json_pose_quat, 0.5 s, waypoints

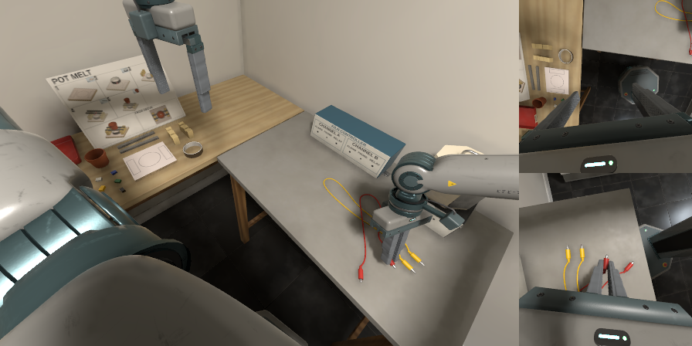R 475 -126 921, -21 -27 -94, -80 60 0, 11. L 381 436 1244, 0 0 -100, 0 -100 0, 128. Camera 119 47 1486, 54 37 -76, 57 -82 0
{"right": {"position": [0.475, -0.126, 0.921], "rotation": [0.157, 0.441, -0.881, 0.077], "gripper": 0.011}, "left": {"position": [0.381, 0.436, 1.244], "rotation": [0.001, 1.000, 0.000, -0.001], "gripper": 0.128}}

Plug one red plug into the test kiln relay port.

{"right": {"position": [0.528, -0.125, 0.925], "rotation": [0.124, 0.696, -0.696, 0.121], "gripper": 0.000}}
